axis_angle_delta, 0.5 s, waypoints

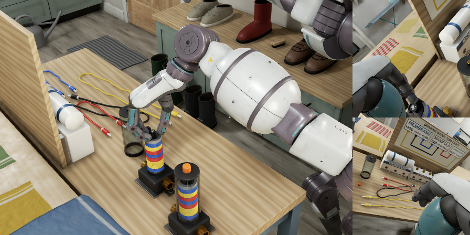R 450 -401 344, 0 0 -100, 99 -16 0, 119, tips 21 -14 152, 30 130 154, 6 130 155. L 815 -45 184, 0 1 -100, -98 20 0, 17, tips 22 -38 153, 29 -75 155, 6 -75 154. Camera 1127 786 859, -34 -74 -59, -89 45 -5

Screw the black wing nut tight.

right position: 0.0 0.0 0.0; thumb: 0.0 0.0 0.0; index: 0.0 0.0 0.0
left position: 0.3 -0.1 0.0; rotation: 0.00 0.01 -1.00 34.0; gripper: 0.0; thumb: 0.1 -0.9 -0.2; index: 0.0 0.7 -0.2; middle: 0.0 0.3 -0.1
